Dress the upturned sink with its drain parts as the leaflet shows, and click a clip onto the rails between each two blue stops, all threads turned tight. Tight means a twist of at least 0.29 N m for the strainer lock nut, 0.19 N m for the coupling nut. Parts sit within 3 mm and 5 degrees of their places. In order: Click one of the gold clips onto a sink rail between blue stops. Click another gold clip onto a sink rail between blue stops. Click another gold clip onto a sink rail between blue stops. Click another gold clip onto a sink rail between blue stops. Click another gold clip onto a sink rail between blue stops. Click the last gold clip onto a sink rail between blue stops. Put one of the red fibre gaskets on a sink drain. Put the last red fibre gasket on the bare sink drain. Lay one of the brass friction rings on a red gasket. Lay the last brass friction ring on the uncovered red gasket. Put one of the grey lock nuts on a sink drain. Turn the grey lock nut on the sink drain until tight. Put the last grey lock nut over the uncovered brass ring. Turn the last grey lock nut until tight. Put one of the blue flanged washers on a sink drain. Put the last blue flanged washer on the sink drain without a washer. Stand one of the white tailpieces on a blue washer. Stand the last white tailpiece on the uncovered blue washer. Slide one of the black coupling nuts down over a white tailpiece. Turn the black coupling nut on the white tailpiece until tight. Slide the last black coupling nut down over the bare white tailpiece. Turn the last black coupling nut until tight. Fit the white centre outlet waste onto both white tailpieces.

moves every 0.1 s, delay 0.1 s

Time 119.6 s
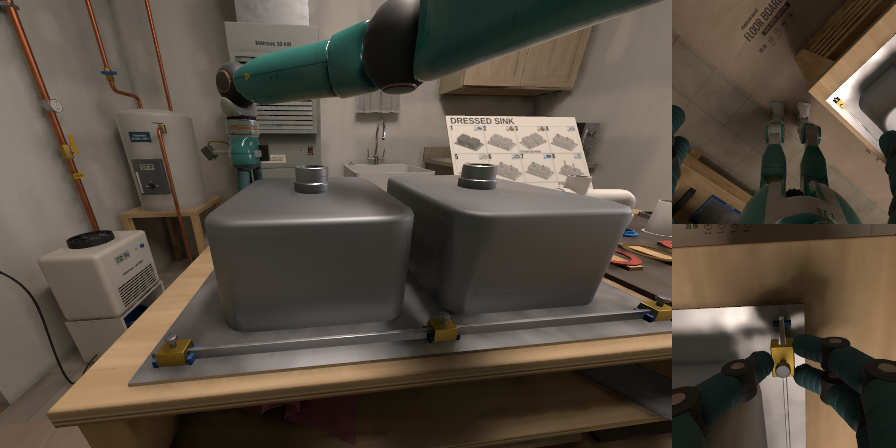C520 R452535369500600500489500599012t500484645i512514647m488514646e516474330 L419461275501600500570499571126t500575645i512426647m488426647e403432208 E454520

R500506500
hold
hold
R500501500t500506498i500495498m500495498
R500503500t500507498i500494498m500494498
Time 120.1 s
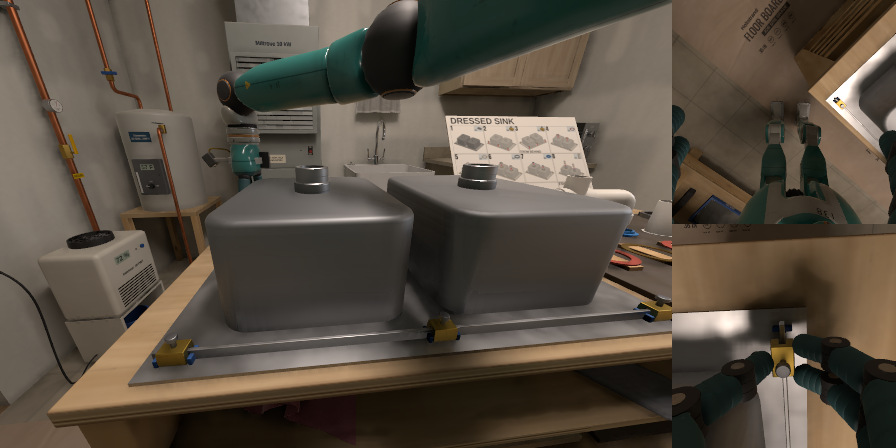C520 R452537369500600500489500599012t500484645i512514647m488514646e516475330 L419461275501600500570499571126t500575645i512426647m488426647e403432208 E454520

R500505500
R500506500t500508497m500493498
R500506500i500494498
R500504500
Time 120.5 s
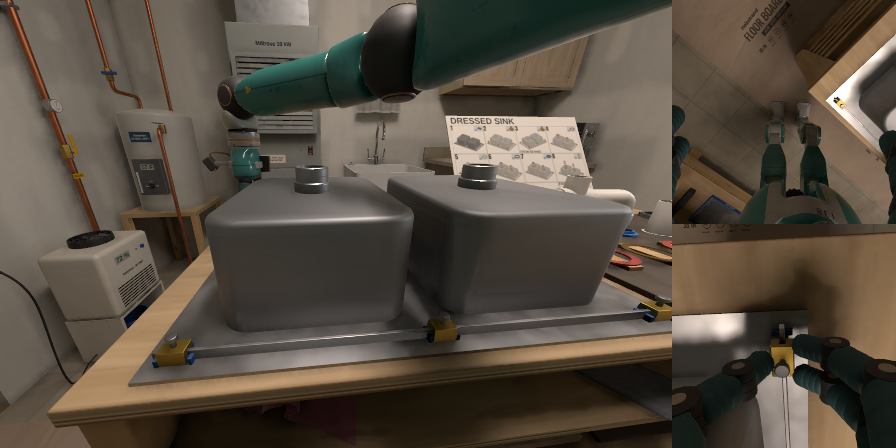C520 R452540369500600500489500599012t500485645i512513646m488513646e515476329 L419461275501600500570499571126t500575645i512426647m488426647e403432208 E454520

R500502500
hold
hold
hold
R500503500t500515493i500488495m500488495
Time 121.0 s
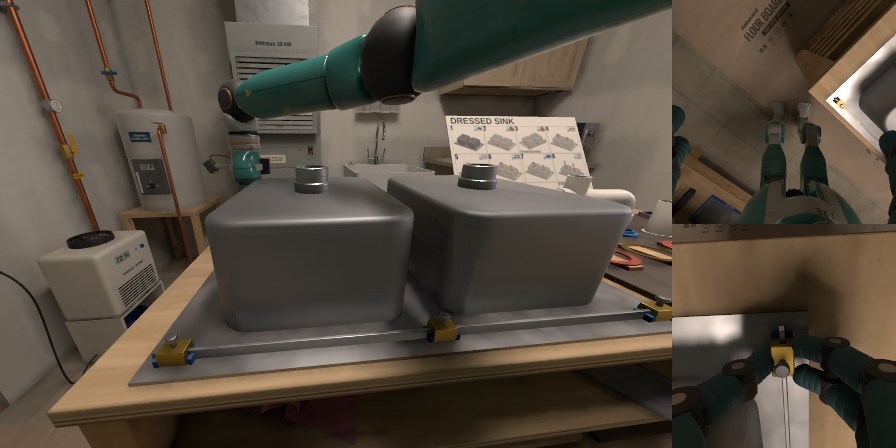C520 R452541369500600500489500599012t500485645i512513646m488513646e515477329 L419461275501600500570499571126t500575645i512426647m488426647e403432208 E454520

R500505500t500524488i500481492m500481491
R500507500t500527485i500478490m500478489
R500509500t500528484i500477489m500477489
R501512500m500477489
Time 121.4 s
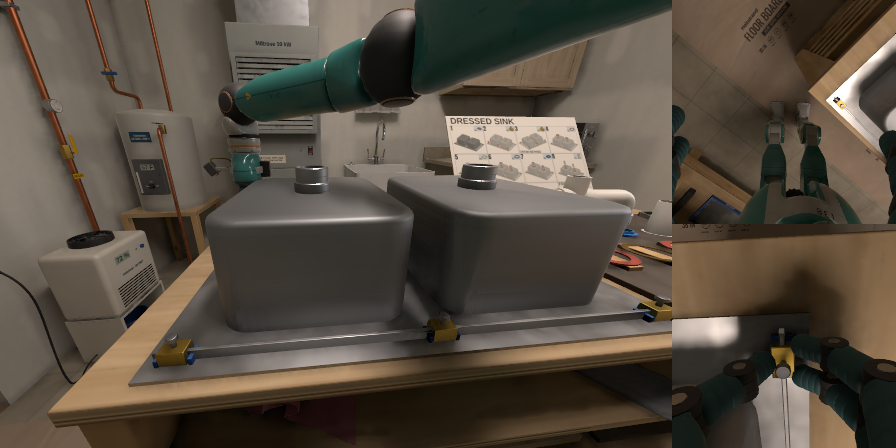C520 R452542369500600500489500599010t500486644i512513646m488512646e515478329 L419461275501600500570499571126t500575645i512426647m488426647e403432208 E454520

R501514500t500529483i500476488m500476488
Rt500530482i500475487m500475487
Rt500532480i500474487
R501507500t500533479i500473486m500474487
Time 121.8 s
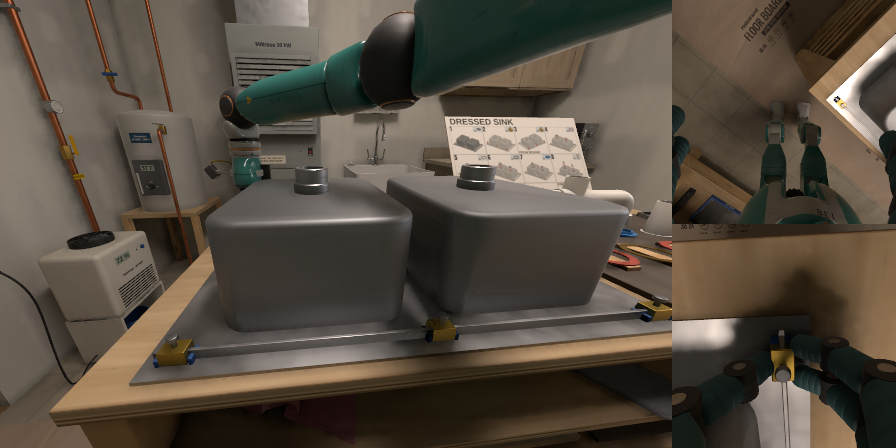C520 R452543369499600501489499599009t500486644i512512645m488512645e515478329 L419461275501600500570499571126t500575645i512426647m488426647e403432208 E454520

R501502500t500534478m500473486
R501498500t500535477i500472485
R500495500m500472485
R500495500
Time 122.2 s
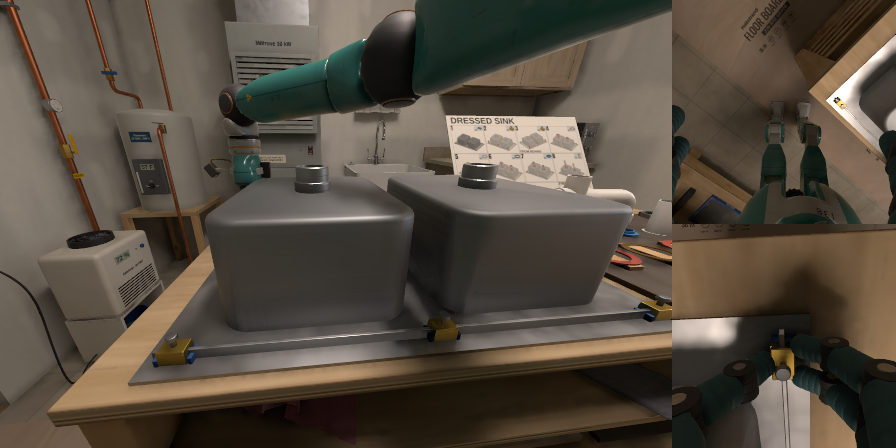C520 R452542369500600500489500599009t500486644i512512646m488512645e515478329 L419461275501600500570499571126t500575645i512426647m488426647e403432208 E454520

hold
Rt500534478i500472485m500473485
hold
Rt500526485i500479490m500479490
R500497500t500510496i500492497m500493497
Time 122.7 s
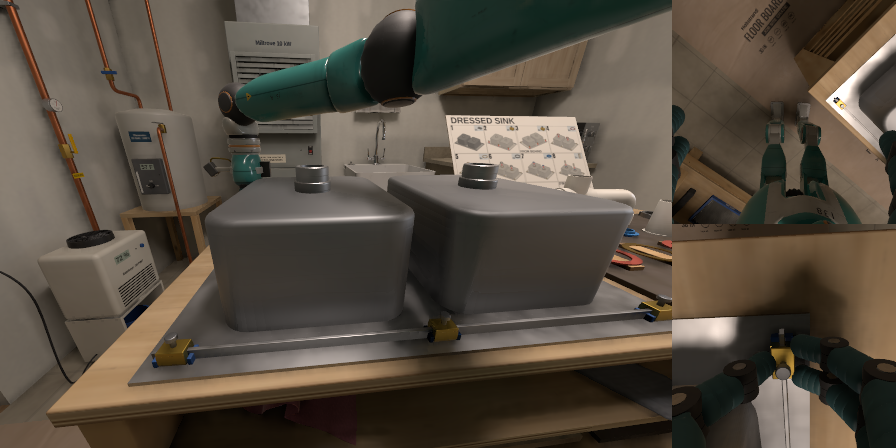C520 R452542369500600500489500599009t500486644i512512646m488512645e515477329 L420460275501600500570499571126t500575645i512426647m488426647e403431208 E454520

R500499500t500499500i500501500m500501500
Rt500498500i500502500m500502500
Rt500498500i500503500m500503500
Rt500497500i500504500m500504500
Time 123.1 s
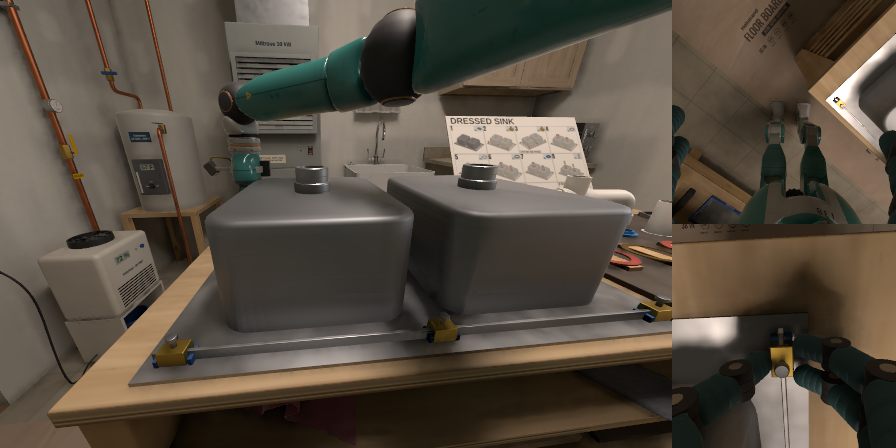C520 R452541369499600501489499599014t500483645i512514646m488514646e515477329 L420461275501600500570499571126t500575645i512426647m488426647e403432208 E454520

Rt500494500i500507500m500506500
R501502500m500506500
hold
hold
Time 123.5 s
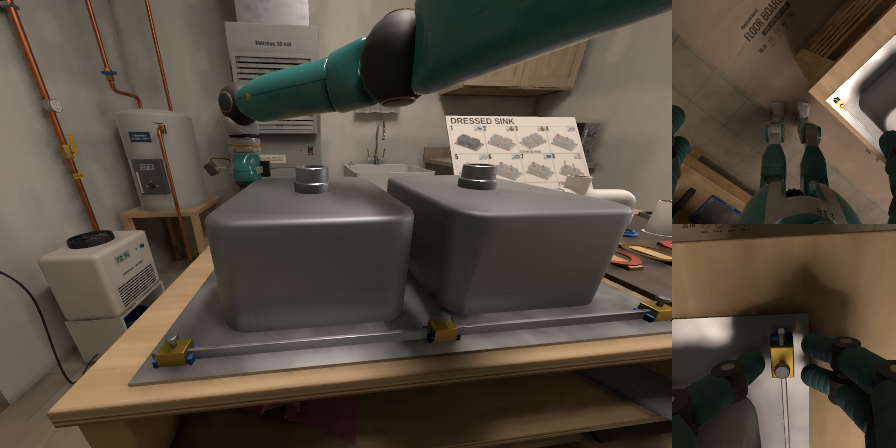C520 R452542369500600500489500599025t500478645i512520646m488520646e515477329 L419461275501600500570499571126t500575645i512426647m488426647e403432208 E454520

R501501500t500500501m500501501
Rm500501501
hold
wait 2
R500497500
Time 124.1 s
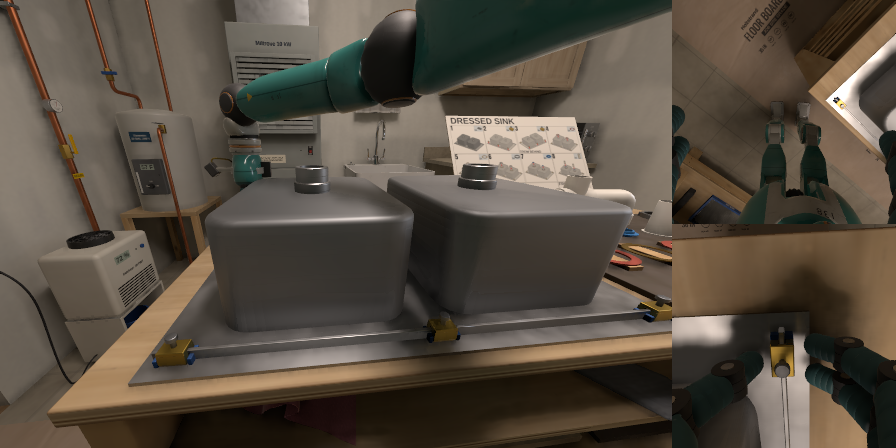C520 R452542369500600500489500599027t500477646i512521646m488522647e515478329 L419461275501600500570499571126t500575645i512426647m488426647e403432208 E454520

R500493500
R499486500
R500479500
R500469500
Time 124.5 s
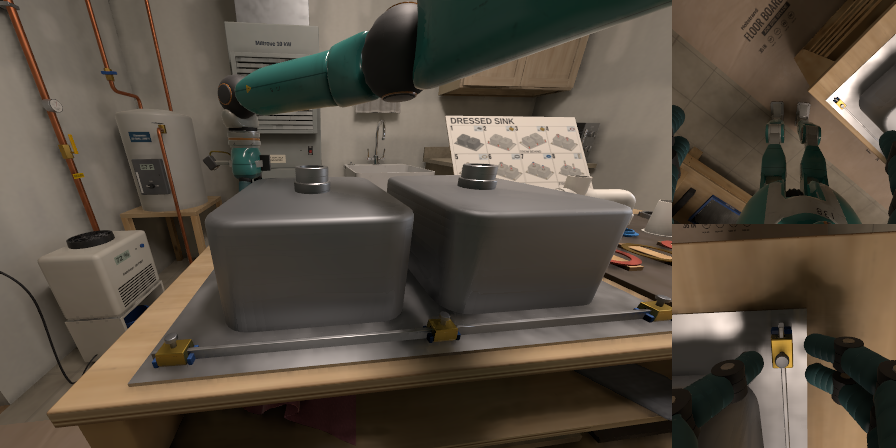C520 R452538369500600500489500599027t500477646i512521646m488522647e516476330 L419461275501600500570499571126t500575645i512426647m488426647e403432208 E454520

R500461500
R500453500
R500450500t500496500i500504501m500503500
R500452500t500488500i500512501m500512500
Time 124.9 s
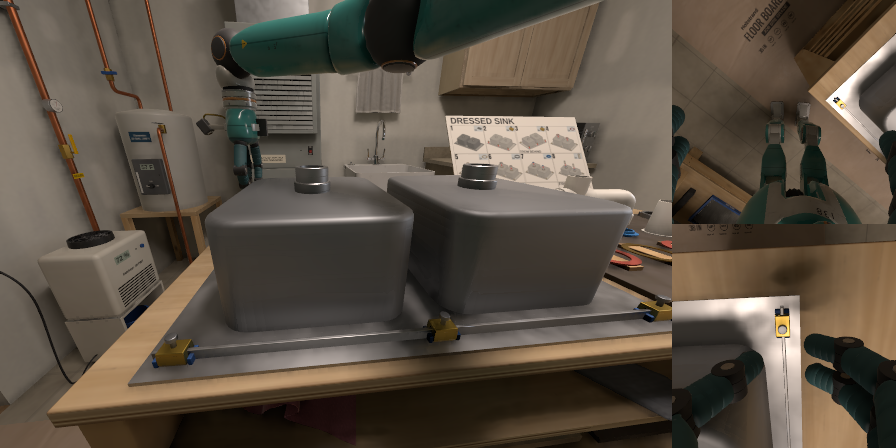C520 R452519369499600500489500599027t500477646i512522646m488522647e516468330 L419461275501600500570499571126t500575645i512426647m488426647e403432208 E454520

R500460500t500480500i500520500m500520500
R500471500t500477500i500524500m500523500
R500482500
R500492500
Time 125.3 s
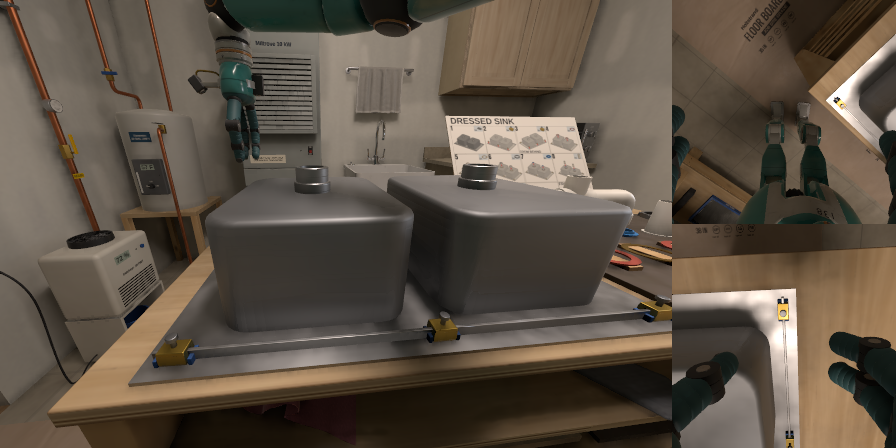C520 R452503369499600500489500599068t500456646i512542647m488542647e514458328 L419461275501600500570499571126t500575645i512426647m488426647e403432208 E454520

hold
hold
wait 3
R499499500
hold
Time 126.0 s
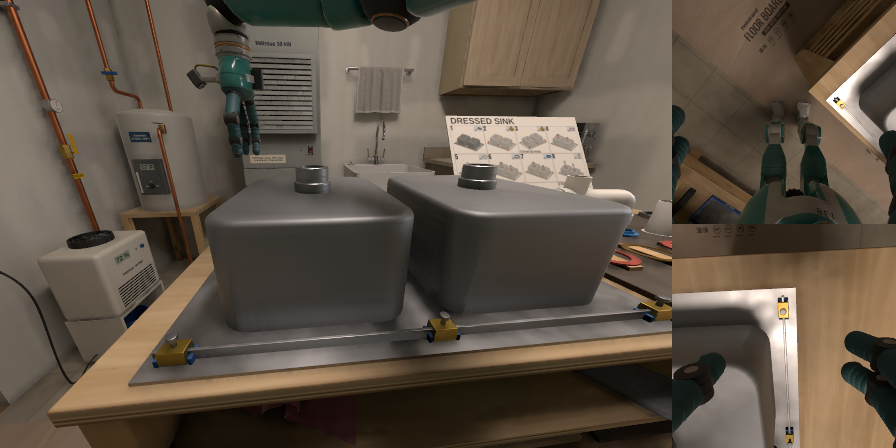C520 R452502369500600500489500599080t500451646i512549647m488548647e513457328 L419461275501600500570499571126t500575645i512426647m488426647e403432208 E454520

hold
R500500500
hold
B500500499
B499499489
B497496472
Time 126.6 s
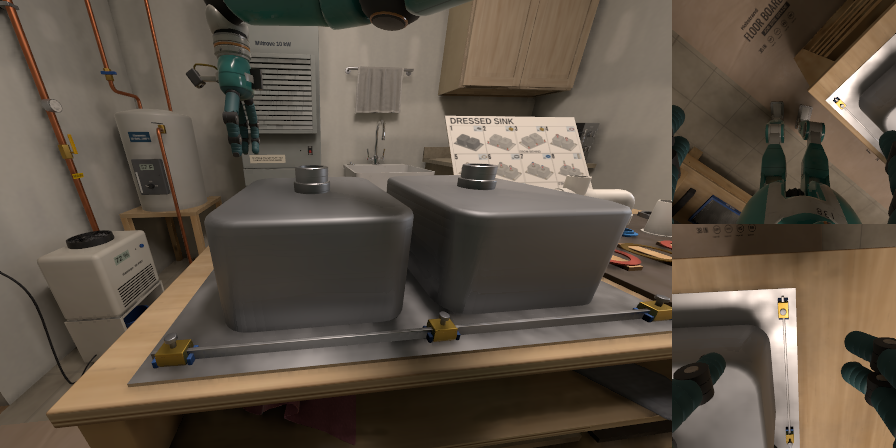C520 R452502369500600500489500599080t500451646i512549647m488548647e513457328 L419461275501600500570499571126t500575645i512426647m488426647e403432207 E454520

B495492456
B494490447
B494491447
B495493456
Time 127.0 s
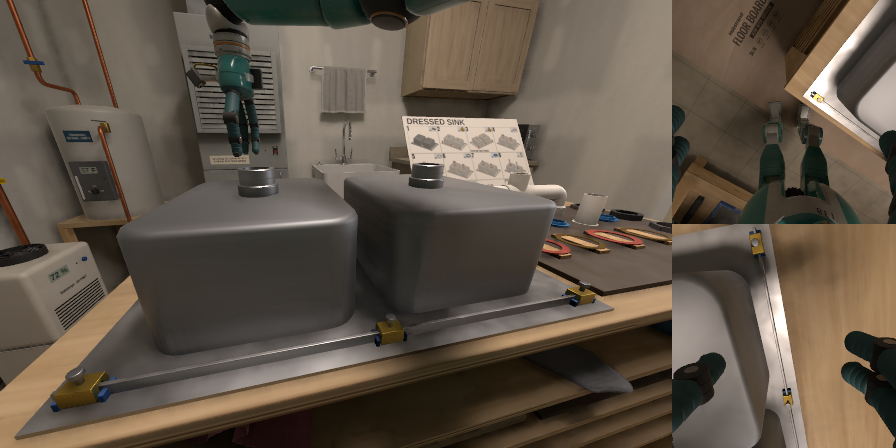C520 R452502369500600500489500599080t500451646i512549647m488548647e509457327 L420461275501600500570499571126t500575645i512426647m488426647e402432205 E454520

B497496473
hold
hold
hold
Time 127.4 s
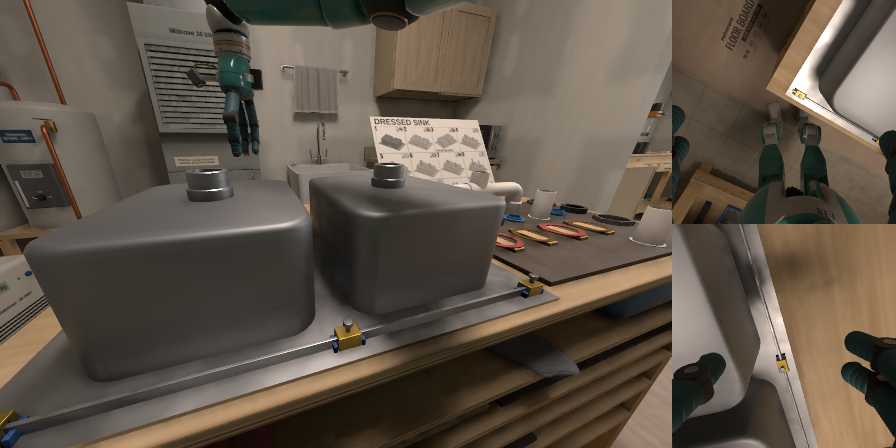C520 R452502369499600500489500599080t500451646i512549647m488548647e513457328 L419461275501600500570499571126t500575645i512426647m488426647e403432208 E454520

hold
hold
hold
hold
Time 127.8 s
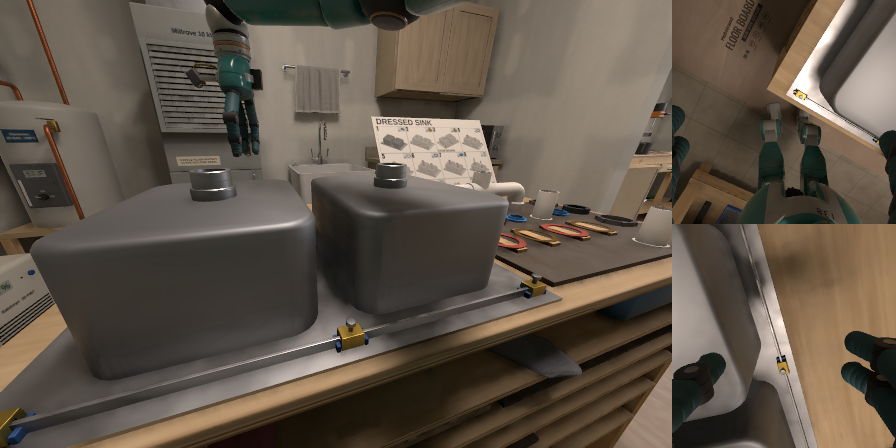C520 R452502369500600500489500599080t500451646i512549647m488548647e513457328 L419461275501600500570499571126t500575645i512426647m488426647e403432208 E454520

hold
R507500500
R515499500500501500500
R527499499500502500500
R538500498500503500500
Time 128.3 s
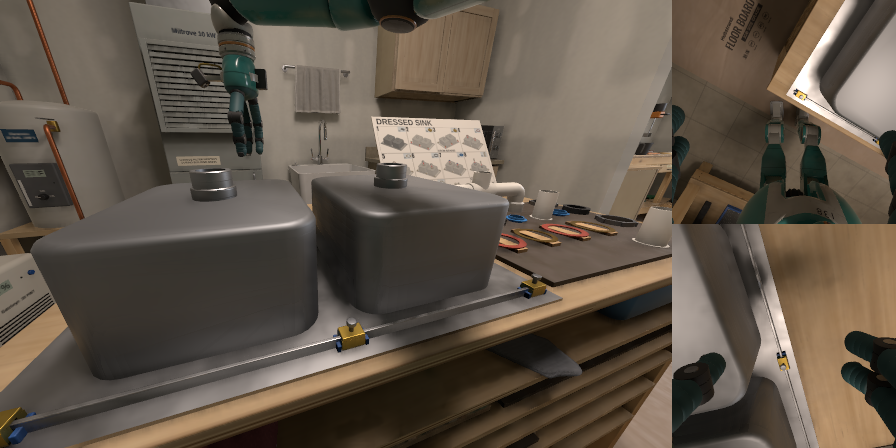C520 R455502369500600500490500599080t500451646i512549647m488548647e517457330 L419461275501600500570499571126t500575645i512426647m488426647e403432208 E454520

R551500499500504500500
R559500498499505500500
R564501498499506500500
R564501498500507500500
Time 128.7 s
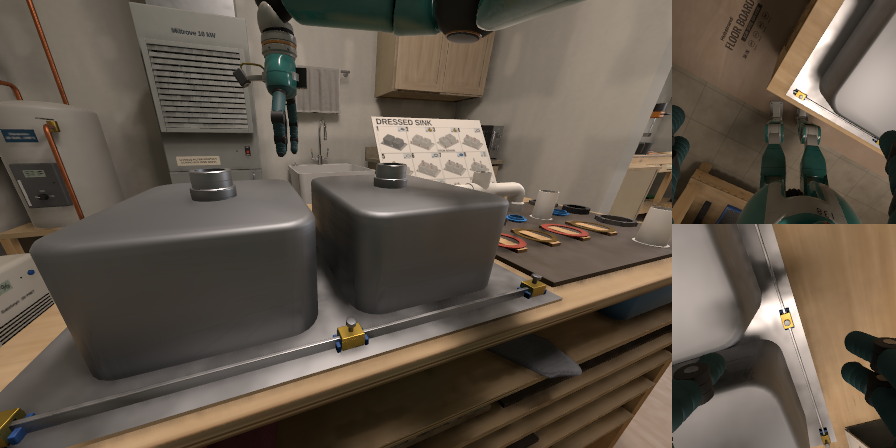C520 R476502368500600500496500600080t500451646i512549647m488548647e542458336 L419461275501600500570499571126t500575645i512426647m488426647e403432208 E454520

R564501497500508500500
R564501497499508499500
R564502498499508499500
R563504498499509500500
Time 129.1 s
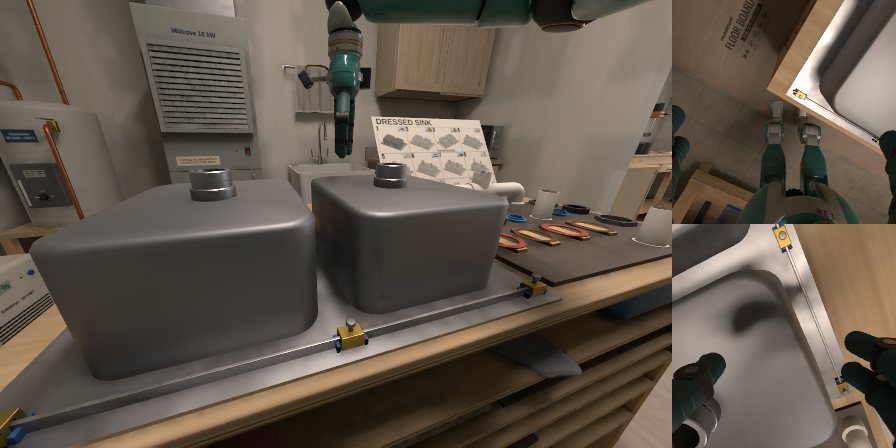C520 R504503366500600501507499600080t500451646i512549647m488548647e570455333 L419461275501600500570499571126t500575645i512426647m488426647e403432208 E454520

R563507498499509500500
R563509498500509499500
R562511498500510499500
R562512498499510500500
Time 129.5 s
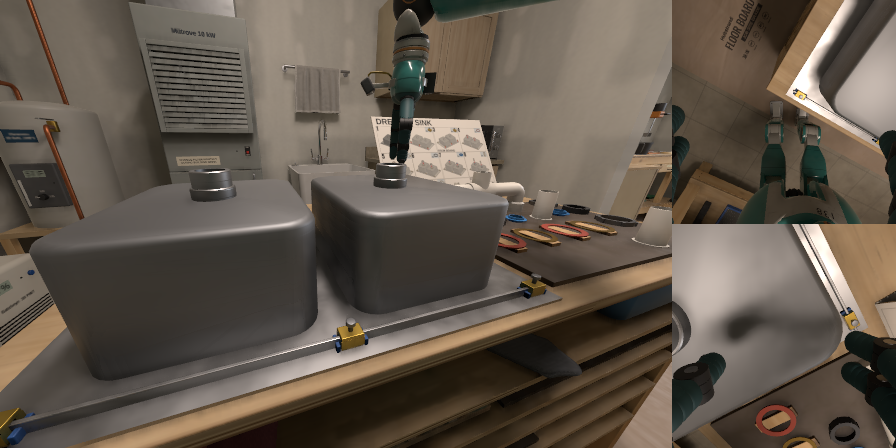C520 R533506365500600500521500598080t500451646i512549647m488548647e592448320 L419461275501600500570499571126t500575645i512426647m488426647e403432208 E454520

R562514498499509500500
R562515498500508500500e522484469
R561516498500508500500
R561516498500509500500
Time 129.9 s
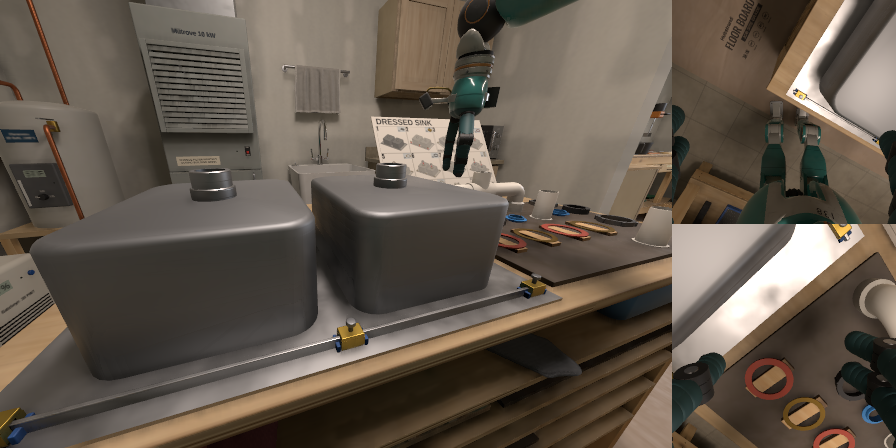C520 R560512364500600500535500594080t500451646i512549647m488548647e605439306 L419461275501600500570499571126t500575645i512426647m488426647e403432208 E454520

R562517498500508499500
R561517499500507499500
R561517499500507500500
R561518499500507500500e507501492
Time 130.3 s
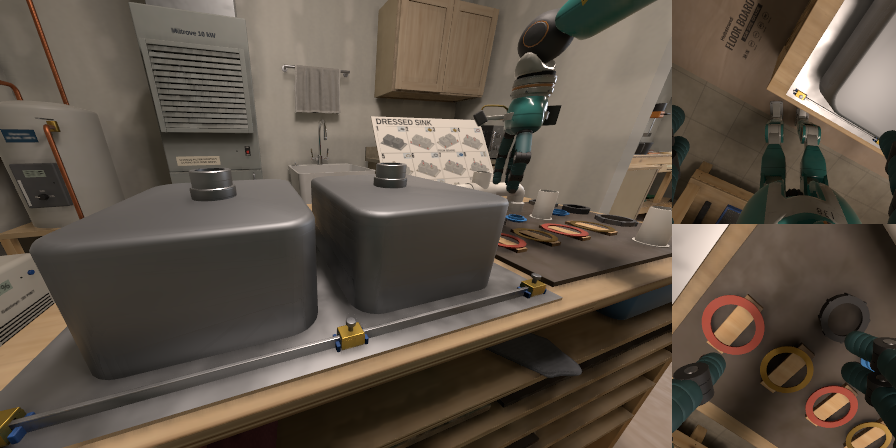C520 R588519363500600500546500589080t500451646i512549647m488548647e609435296 L419461275501600500570499571126t500575645i512426647m488426647e403432208 E454520

R556520498500505500500e506505497
R549522499500504500500e503507501
R538522499500503499500
R527518499
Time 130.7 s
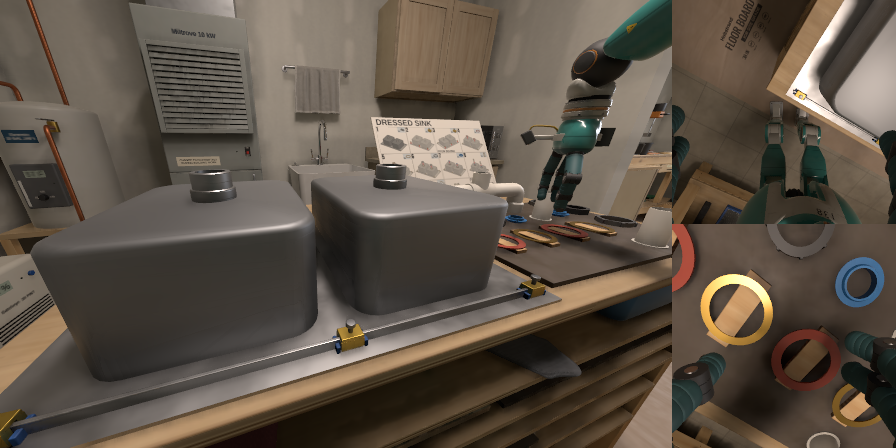C520 R612528362499600500553501585080t500451646i512549647m488548647e611437295 L419461275501600500570499571126t500575645i512426647m488426647e403432208 E454520

R514514500
R506510500
R502505500
R500502500
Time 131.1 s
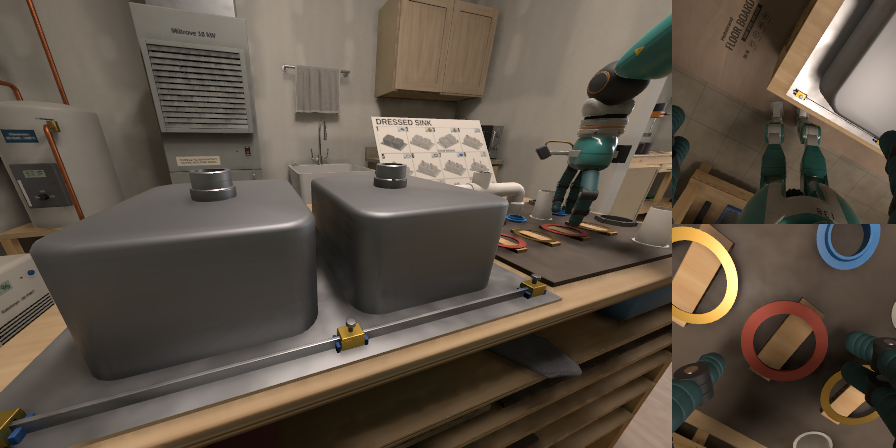C520 R620534361500600500554500584080t500451646i512549647m488548647e611439297 L419461275501600500570499571126t500575645i512426647m488426647e403432208 E454520

hold
hold
R499502500
R499506500501501500500
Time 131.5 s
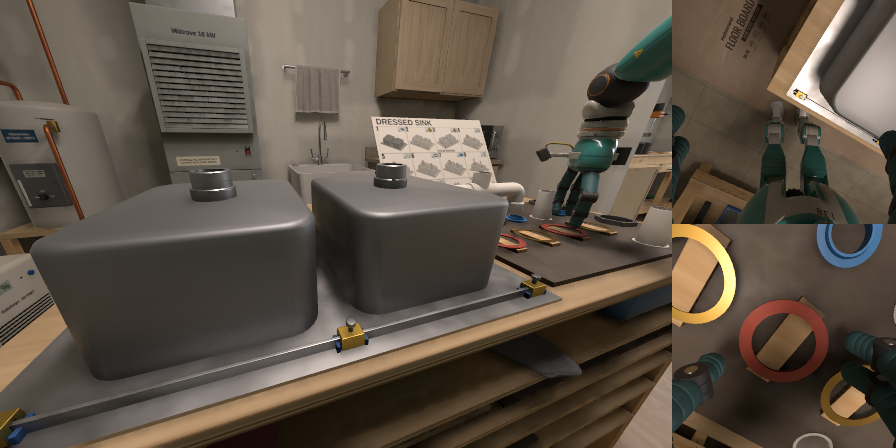C520 R620535361500600500554500584080t500451646i512549647m488548647e611439297 L419461275501600500570499571126t500575645i512426647m488426647e403432208 E454520

R499511499
R499514499501501499500
R499514499
R499512500
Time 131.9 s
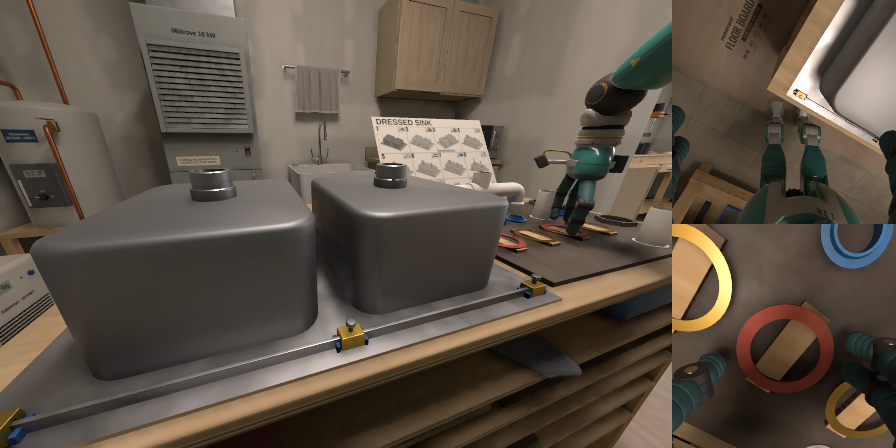C520 R620539361501600501555499583080t500451646i512549647m488548647e611440299 L419461275501600500570499571126t500575645i512426647m488426647e403432208 E454520

R500508500
R500504500
Rm500501500
hold
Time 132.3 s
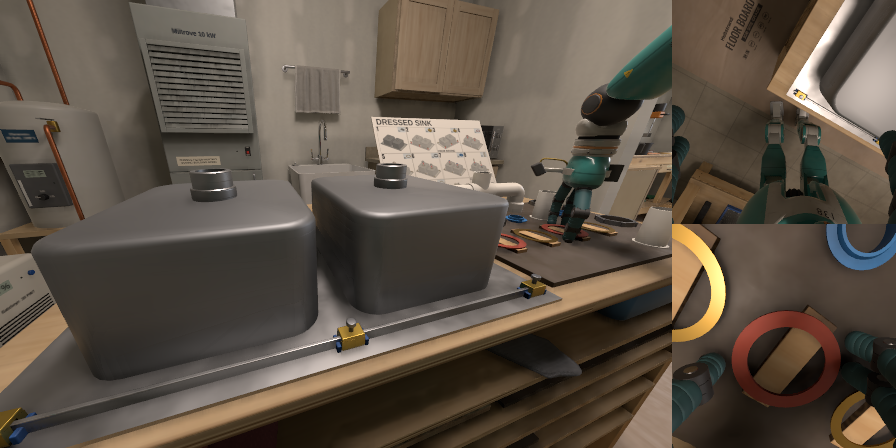C520 R620542361501600501555498583081t500451646i512549647m488548647e610441300 L419461275501600500570499571126t500575645i512426647m488426647e403432208 E454520

Rt500505500i500497500m500497500
Ri500496500m500496500
hold
Ri500496500m500495500
Ri500495500
hold
Rt500502500i500499500m500498500
Rt500506500i500497500m500496500
Rt500508500i500495500m500494500
Rt500508500
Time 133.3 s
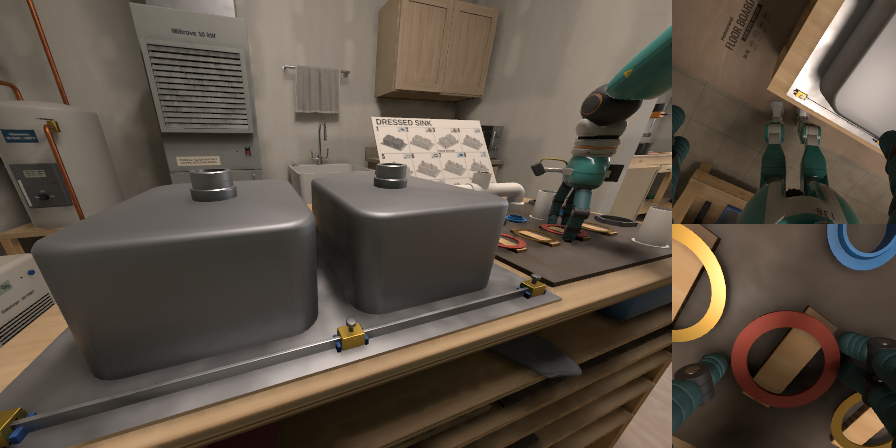C520 R620542361501600501555498583075t500452645i512544647m488544647e610441300 L419461275501600500570499571126t500575645i512426647m488426647e403432208 E454520

Rt500508500i500495500m500494500
Rt500508500i500495500m500494500
hold
Rt500506500i500497500m500495500
R501502500t500505500i500498500m500496500
Rt500504500i500499500m500497500
R501501500t500503500
R501500500m500498500
R502499500
Rt500502500i500500499
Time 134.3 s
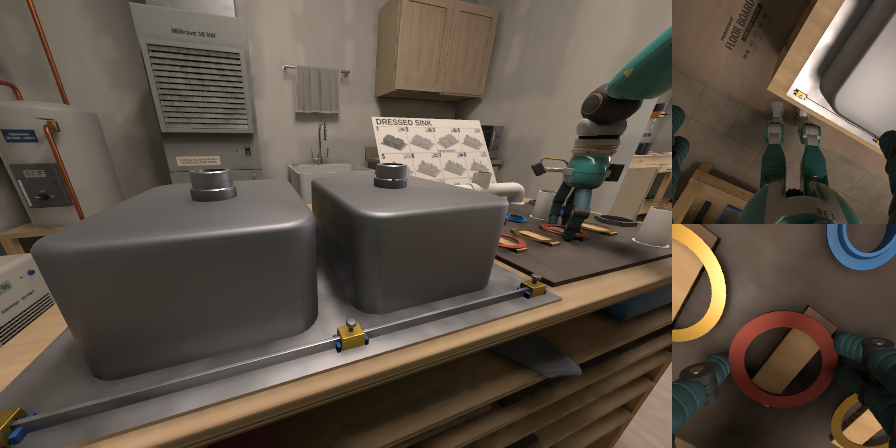C520 R620542361501600501555498583068t500456646i512541647m488542647e610441300 L419461275501600500570499571126t500575645i512426647m488426647e403432208 E454520

R500499500
hold
hold
Ri500499501
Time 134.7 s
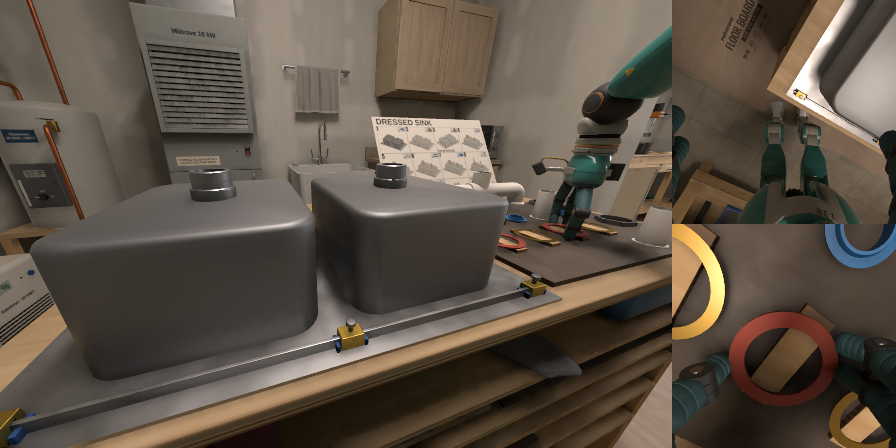C520 R620542361501600501555498583069t500456646i512541646m488542647e610441300 L419461275501600500570499571126t500575645i512426647m488426647e403432208 E454520

hold
R500498500
R500495500i500499500
R498492499
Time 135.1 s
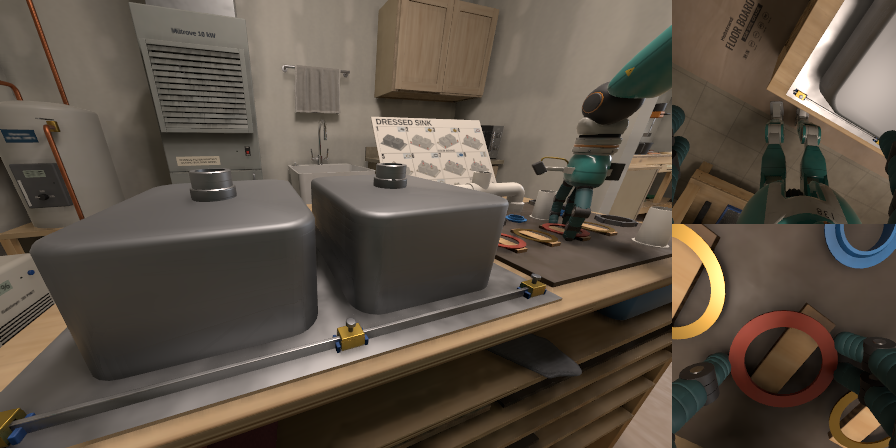C520 R620542361501600501555498583069t500456646i512541647m488542647e610440300 L419461275501600500570499571126t500575645i512426647m488426647e403432208 E454520

R495488499
R487481498
R477476495
R465473493
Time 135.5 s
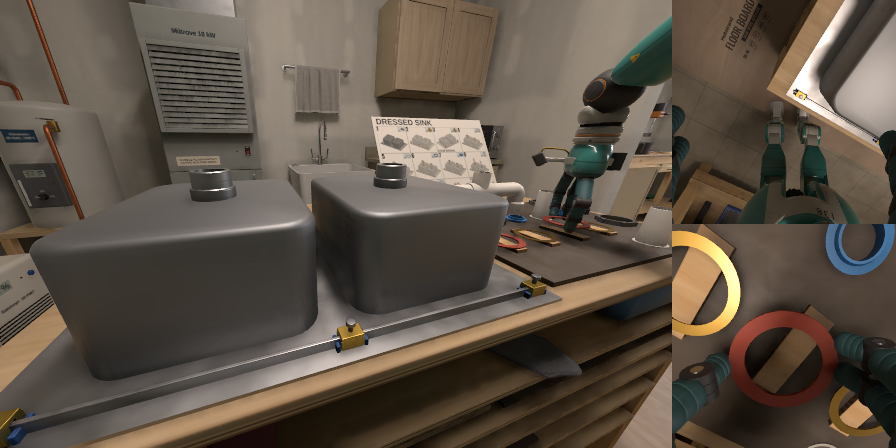C520 R617536360501600501555498583069t500455646i512541647m488542647e611438297 L419461275501600500570499571126t500575645i512426647m488426647e403432208 E454520

R455470491
R449469489e501490487
R446470488
R444472488
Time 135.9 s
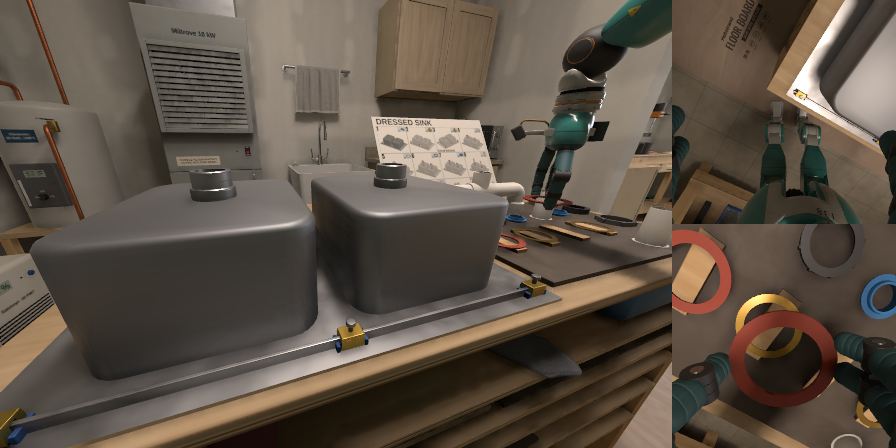C520 R599523357501600502555498583069t500455646i512541647m488542647e611432290 L419461275501600500570499571126t500575645i512426647m488426647e403432208 E454520

R443474488499500501500
R442476488
R441477488
R441479488
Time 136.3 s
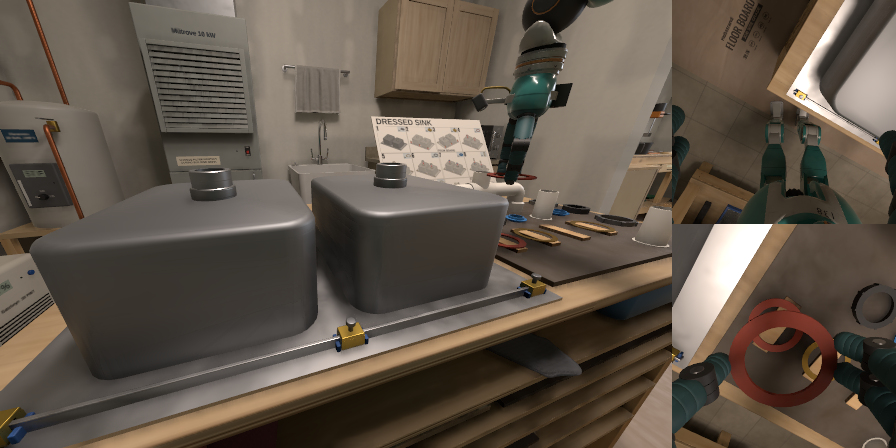C520 R573511352501600501555498583069t500455646i512541647m488542647e610430291 L419461275501600500570499571126t500575645i512426647m488426647e403432208 E454520

R440481488499500501500e491514527
R440484488e487520534
R440486488
R443491489
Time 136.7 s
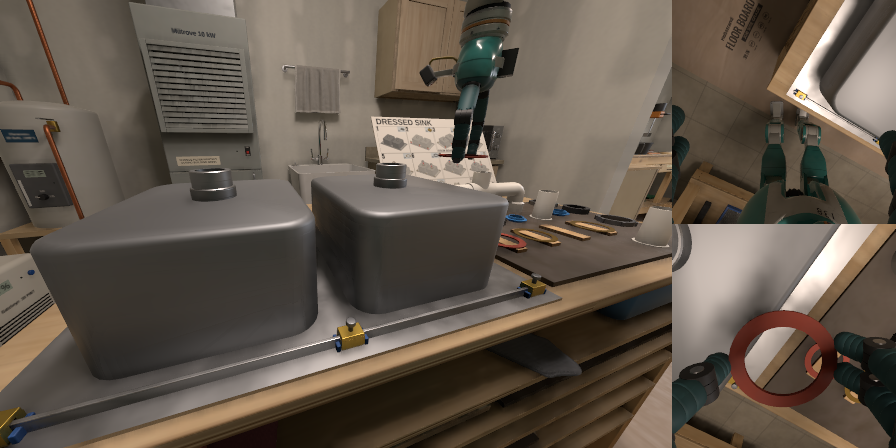C520 R546502347500600501555499583069t500455646i512541647m488542647e605435302 L419461275501600500570499571126t500575645i512426647m488426647e403432208 E454520

R447495490
R458500492
R469504494
R482506496
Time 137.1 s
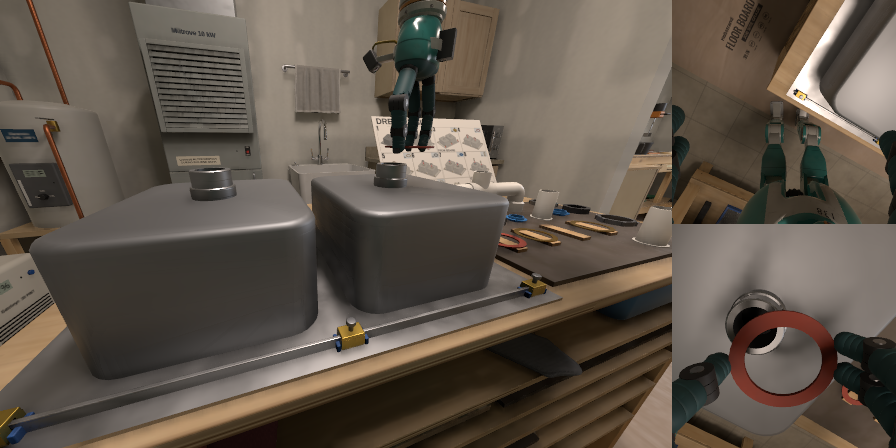C520 R524500343501600500555499583069t500456646i512541647m488542647e594446319 L419461275501600500570499571126t500575645i512426647m488426647e403432208 E454520

R493507498500500501500
R498505499
R500502500
hold
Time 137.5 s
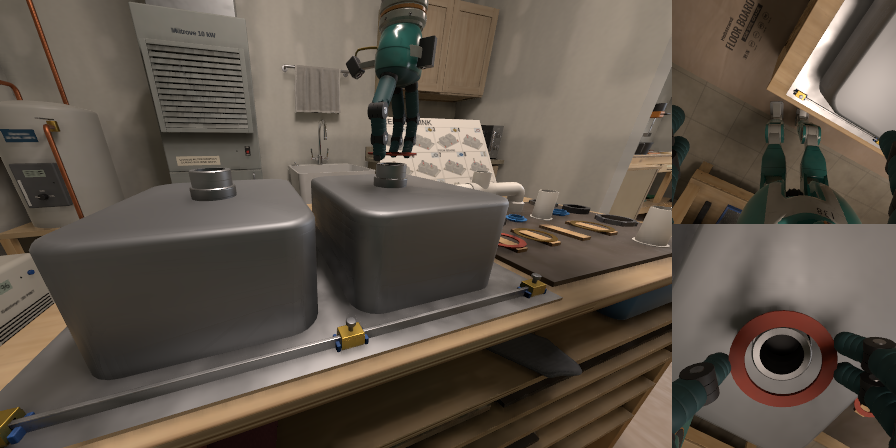C520 R518502342500600500555500583069t500456646i512541647m488542647e590449322 L419461275501600500570499571126t500575645i512426647m488426647e403432208 E454520

hold
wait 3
R501500501
hold
hold
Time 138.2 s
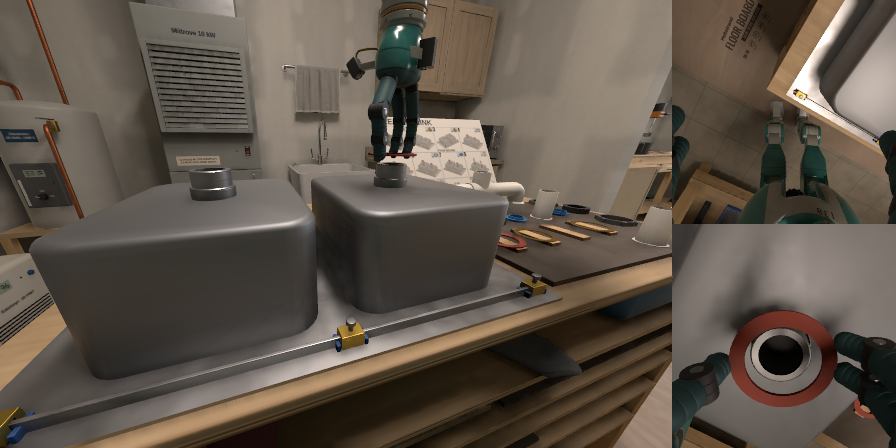C520 R519502342500600500555500583069t500456646i512541647m488542647e591449322 L419461275501600500570499571126t500575645i512426647m488426647e403432208 E454520

hold
R500501499
R500503499
R500506499
R500508499
R500509499
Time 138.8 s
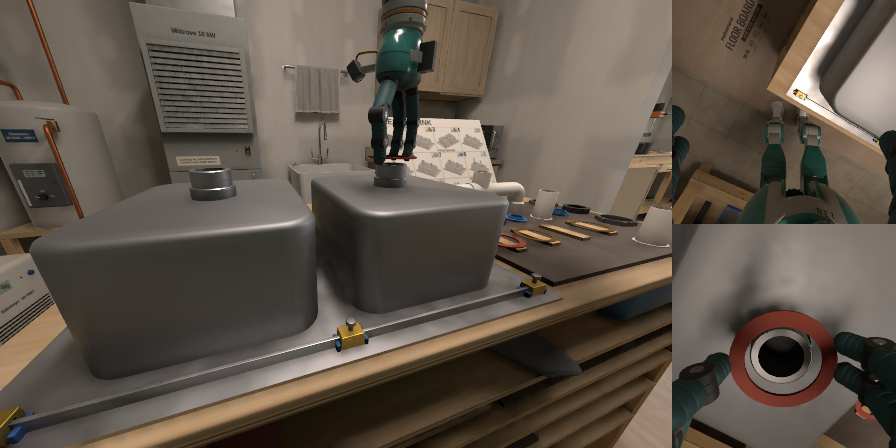C520 R519504342500600500555500583069t500455646i512541647m488542647e591449322 L419461275501600500570499571126t500575645i512426647m488426647e403432208 E454520

R500510499
R500511499
R500510500
R500508500
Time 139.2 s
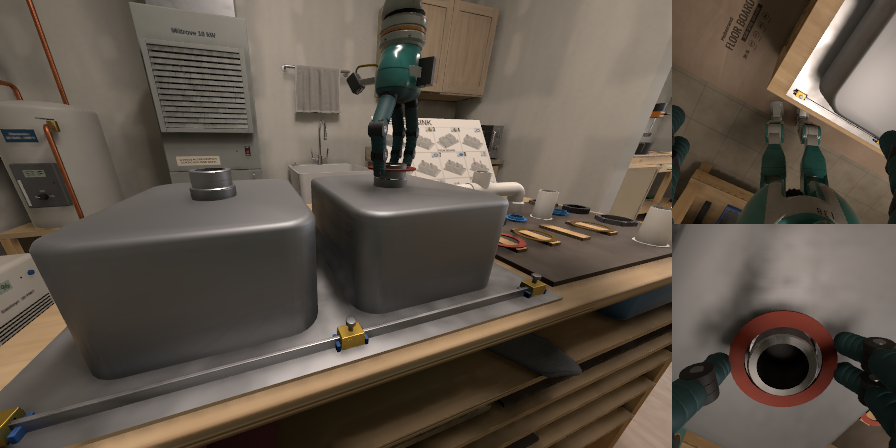C520 R519508341500600500555500583069t500456646i512541647m488542647e591450322 L419461275501600500570499571126t500575645i512426647m488426647e403432208 E454520

R500507500
R500505500
R500503500m500498500
Rt500501500m500499500
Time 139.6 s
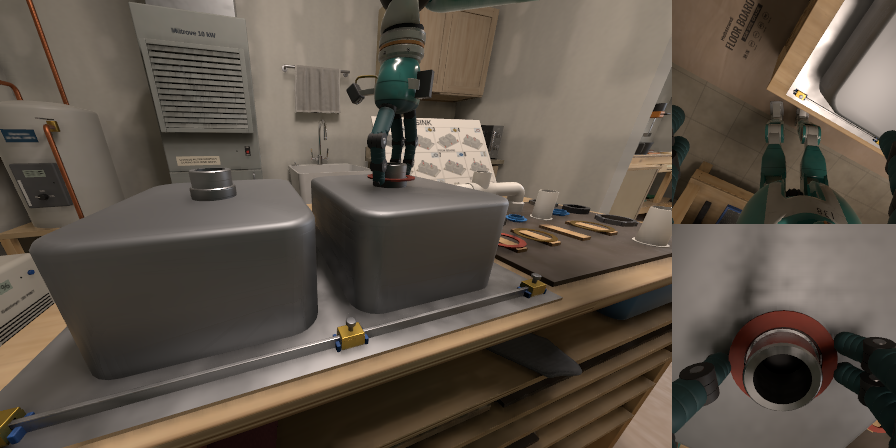C520 R519511341500600501555500583069t500455646i512541647m488542647e591451322 L419461275501600500570499571126t500575645i512426647m488426647e403432208 E454520

Rt500499500i500501500m500501500
Rt500498500i500503500m500502500
Rt500496500i500504500m500504500
Rt500495500i500505500m500505500
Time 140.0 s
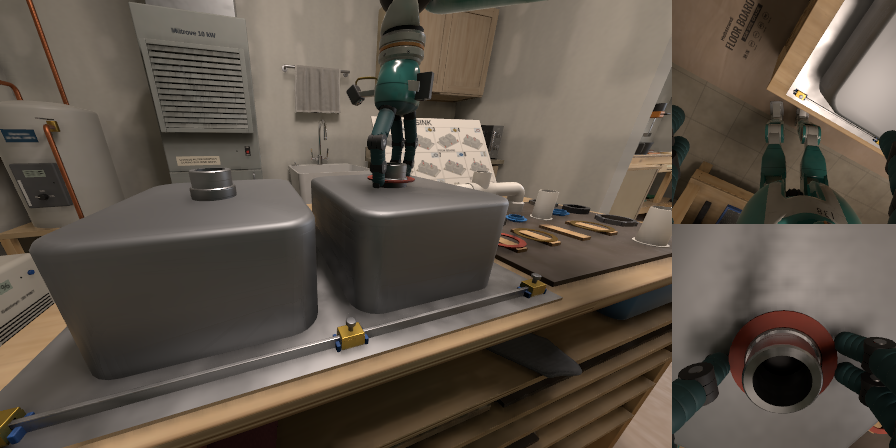C520 R519512341500600501555500583071t500454646i512542647m488543647e591451322 L419461275501600500570499571126t500575645i512426647m488426647e403432208 E454520

Rt500497500i500505500m500505500
Ri500504500
hold
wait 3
R500497500
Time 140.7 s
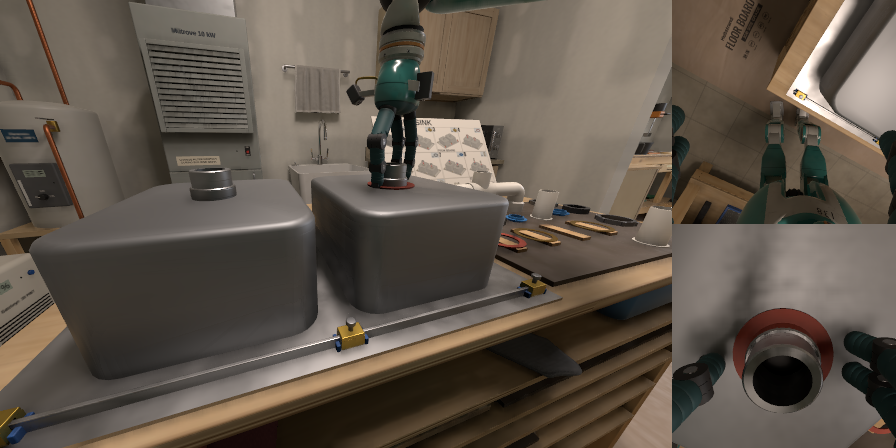C520 R519512341500600501555500583080t500451646i512548647m488548647e591451322 L419461275501600500570499571126t500575645i512426647m488426647e403432208 E454520

R500493500
R500487500
R501482500
R507480501
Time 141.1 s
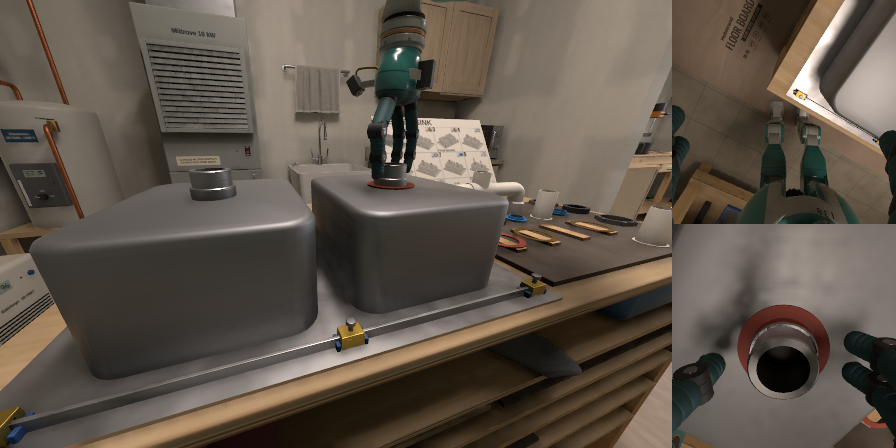C520 R519507341500600501555500583080t500451646i512548647m488548647e591450322 L419461275501600500570499571126t500575645i512426647m488426647e403432208 E454520

R515481502
R527487504
R538495505
R549504506499500499500
